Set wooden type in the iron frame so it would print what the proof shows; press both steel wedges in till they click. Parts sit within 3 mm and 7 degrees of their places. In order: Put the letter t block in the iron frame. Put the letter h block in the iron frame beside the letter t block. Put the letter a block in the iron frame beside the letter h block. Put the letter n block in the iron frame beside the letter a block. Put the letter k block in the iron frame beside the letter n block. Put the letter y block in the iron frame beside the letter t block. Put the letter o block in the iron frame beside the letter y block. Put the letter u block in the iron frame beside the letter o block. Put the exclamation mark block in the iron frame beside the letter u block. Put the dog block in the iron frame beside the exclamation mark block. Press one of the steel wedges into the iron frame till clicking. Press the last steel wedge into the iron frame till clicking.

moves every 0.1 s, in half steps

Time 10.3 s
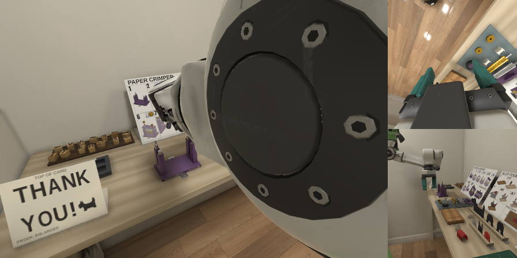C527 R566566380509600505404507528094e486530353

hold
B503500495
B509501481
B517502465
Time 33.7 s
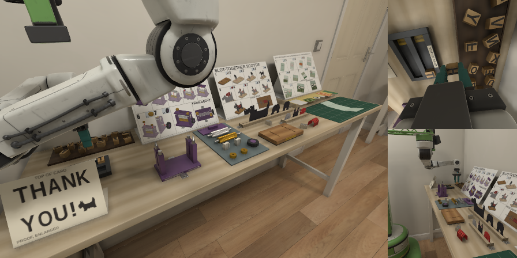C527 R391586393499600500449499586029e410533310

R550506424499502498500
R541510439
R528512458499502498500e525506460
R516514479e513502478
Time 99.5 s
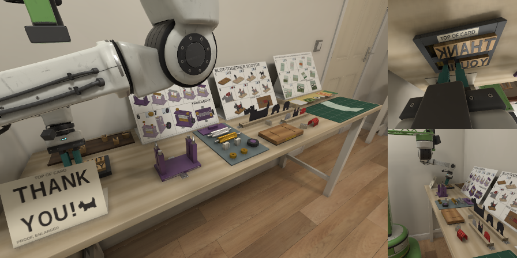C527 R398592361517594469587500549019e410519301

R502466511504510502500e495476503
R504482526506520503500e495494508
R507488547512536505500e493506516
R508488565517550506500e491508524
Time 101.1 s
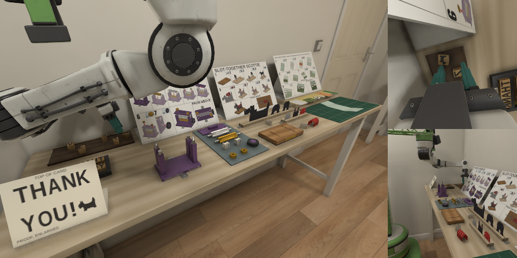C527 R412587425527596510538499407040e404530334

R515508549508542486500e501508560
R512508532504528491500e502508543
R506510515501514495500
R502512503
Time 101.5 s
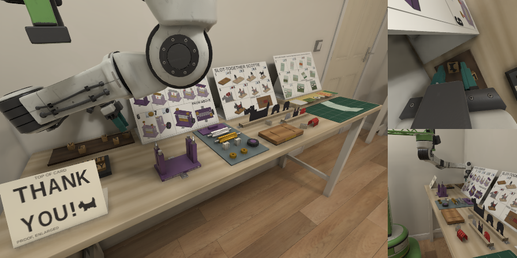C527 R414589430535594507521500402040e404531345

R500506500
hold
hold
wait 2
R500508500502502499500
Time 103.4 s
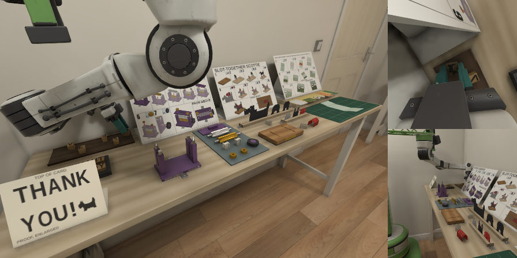C527 R414590431535593507519500402029e405533345

R498468492500488500500e494480485
R494484482497472499500
R489490469499452498500
R488492460500436500500
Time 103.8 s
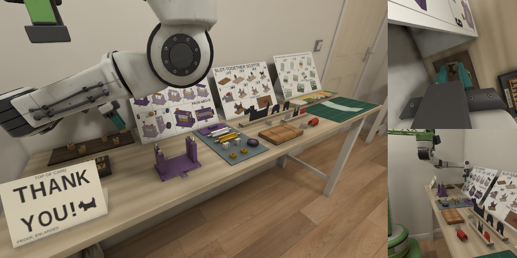C527 R412585427533593513539500408029e404531337

R484490449500422500500e515510403
R481490444500416500500e521508397
R479492441500412500500e525506401
R479494441500412500500e529506408
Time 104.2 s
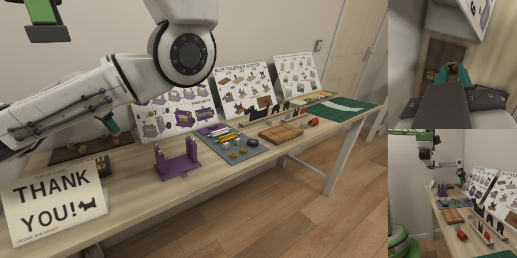C527 R408584415518594530585500447029e408533316

R478494439499412498500e532504416
R478496436499410498500e533504427
R478498436500410500500e534506436
R477498434500410500500e533508446
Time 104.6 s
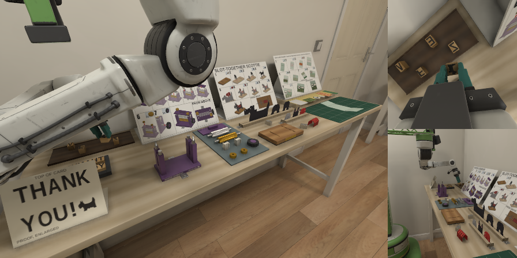C527 R403583402496593535599500512029e416535299

R476498433499412498500e532510456
R478500432499412498500e529512467
R478502432498410501500e525514471
R480502431498410501500e521516481
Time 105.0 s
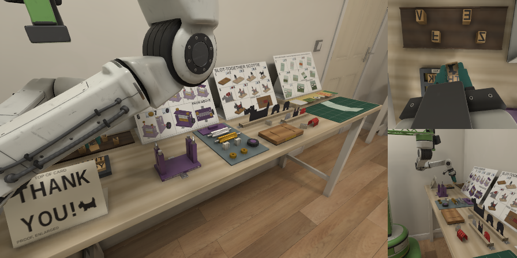C527 R398583387475594525570500571029e423538290

R482502430499410498500
R482504430499410498500
R483506429498410501500
R486508429498412501500e509508495
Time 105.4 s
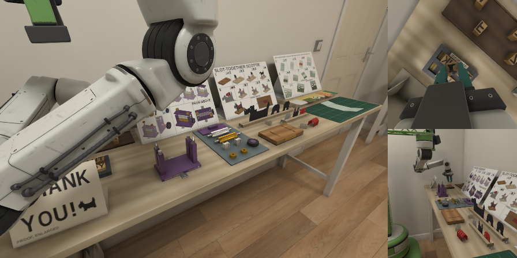C527 R394584371465594504511500599029e427543288

R487510435499418498500e490470492
R489510442499428498500e481448488
R492508456500444500500e483454491
R497506472500462500500e488466495
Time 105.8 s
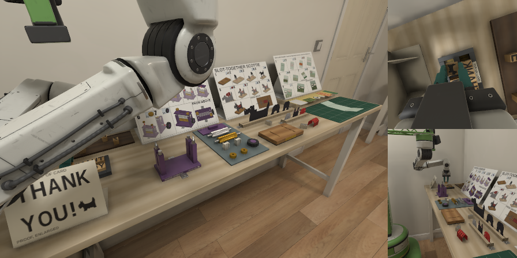C527 R392586360467594487462500593029e425535286

R499508487500482500500e492476498
R500510496500494500500e493480500
R500508500
hold
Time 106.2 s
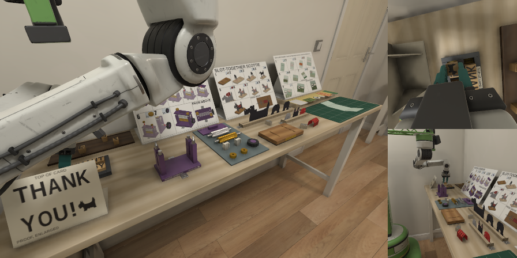C527 R392588357469594483451500587029e424531285

hold
hold
hold
R502508499510500506500
R503514498519500512500
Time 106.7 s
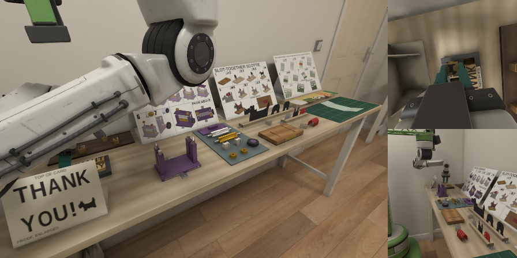C527 R392589357468594486451497587029e425533284

R503516498515500510500
R502514499508500505500
R501510497
R502504496500500500500
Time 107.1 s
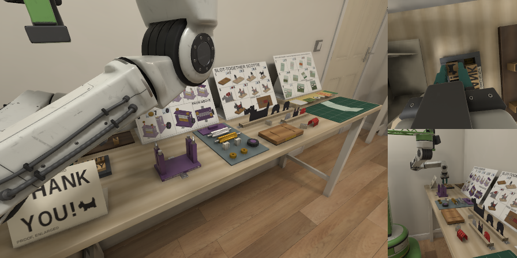C527 R392592357463593492451488586029e431536280

R502506499495500496500
R501510502489500493500
R499512503485500490500
R499510503486500492500
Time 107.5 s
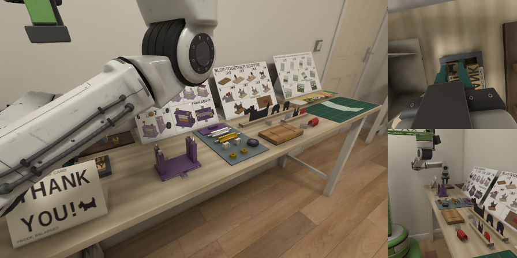C527 R392593357467593488451494587029e427536284

R505506504491500496500
R513502506
R517500509
R518500510e494500506
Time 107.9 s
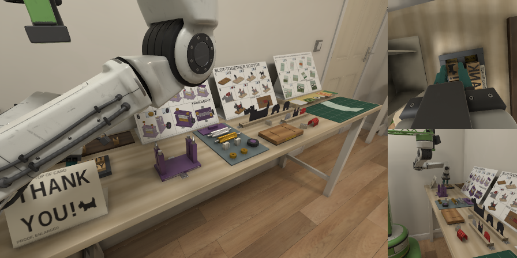C527 R394595358469593483451500587029e425536286

R513500506
hold
hold
R500500500500500500510
R500500500500500500508
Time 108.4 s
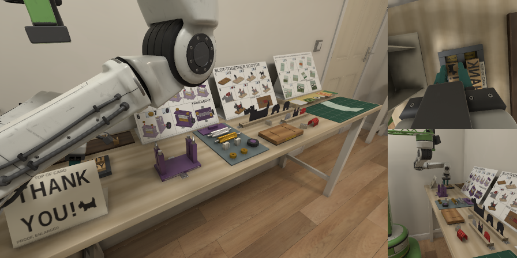C527 R396595359469593483451500587029e424536287

hold
hold
hold
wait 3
E494499
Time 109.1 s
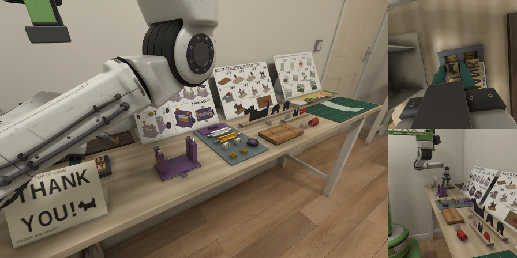C527 R396595359469593483451500587037e424536287

E474497
E445494
E412490
E384487
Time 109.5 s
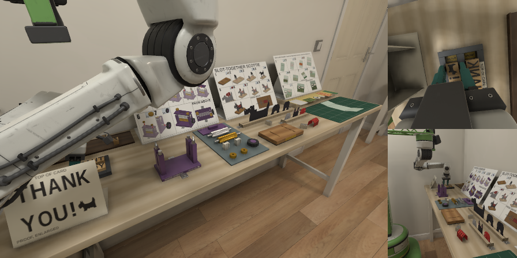C527 R396595359469593483451500587037e424536287

E364484
E353483
E353483
E363484
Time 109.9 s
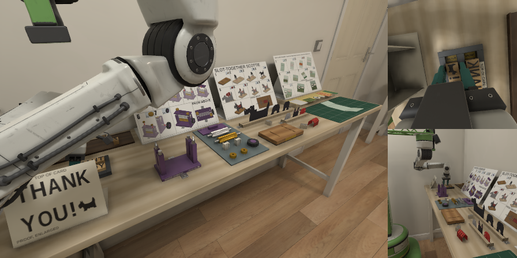C527 R396595359469593483451500587037e424536287

E383487
E411490
E445494
hold
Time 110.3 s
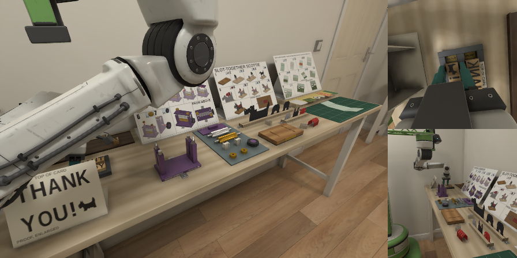C527 R396595359469593483451500587037e424536287

hold
hold
hold
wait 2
R500480500
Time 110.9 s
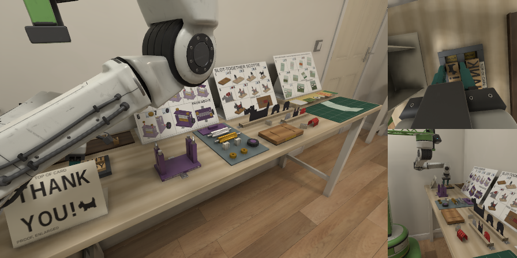C527 R396595359469593483451500587037e424536287

R500462500500500500503
R500454500502506501500
R499452502503512505500
R497430505504520515500e500456477
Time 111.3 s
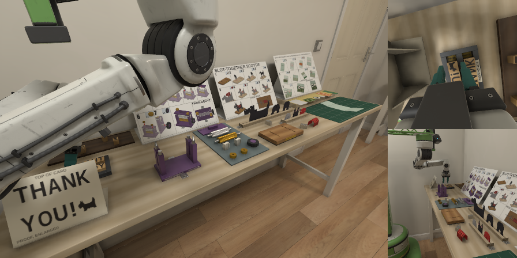C527 R395587359468593485454498589040e424532285

R496406509506528523500e501440475
R501390520506532523500e497434480
R510388537505536517500e488436493
R526406566503538510500e466448528
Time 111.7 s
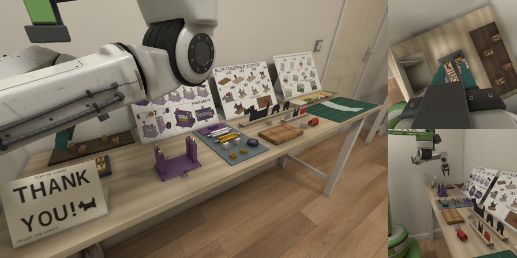C527 R396563364451587499478488597040e423518282

R543430590503538503500e449460557
R554454608503540497500e442472578
R561468612503540495500e443498594
R566480613503540495500e449528609
